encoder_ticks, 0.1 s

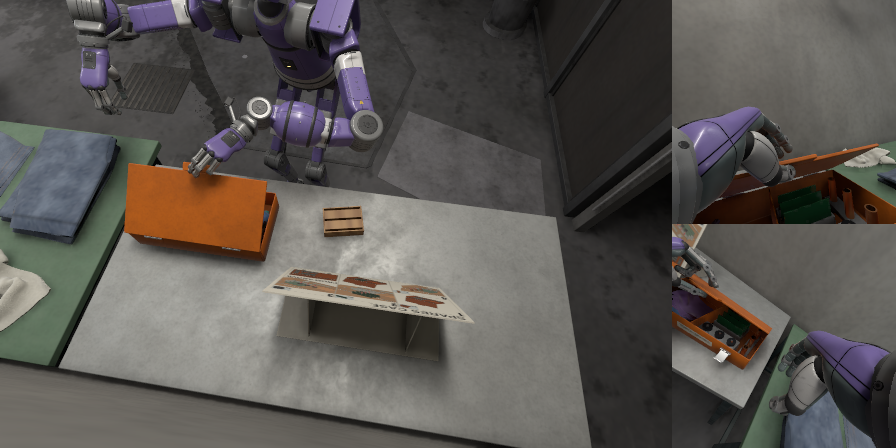R joints 104 65 -38 112 -103 96 -151, 501 -289 253, 0 0 -100, 98 18 0, 40, tips 15 19 125, 24 75 126, 6 74 125, -10 41 66. L joints 97 37 -71 120 0 -62 100, 599 -12 199, 60 -51 -61, -76 -14 -63, 19, tips 14 -30 124, 24 -64 126, 6 -63 125, -10 -41 66. Torso joints 376. Base. Camera 1006 503 955, -44 -14 -89, -32 95 1
3233,2788,1620,3323,881,3135,325,40,15,19,125,24,75,126,6,74,125,-10,41,66,3147,2466,1239,3417,2047,1340,3191,19,14,-30,124,24,-64,126,6,-63,125,-10,-41,66,376,0,0,2048

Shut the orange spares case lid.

3231,2789,1620,3323,881,3133,325,40,15,19,125,24,75,126,7,75,125,-10,40,65,3084,2467,1218,3439,1924,1340,3217,17,15,-31,124,24,-64,126,6,-63,125,-10,-41,66,377,0,0,2048
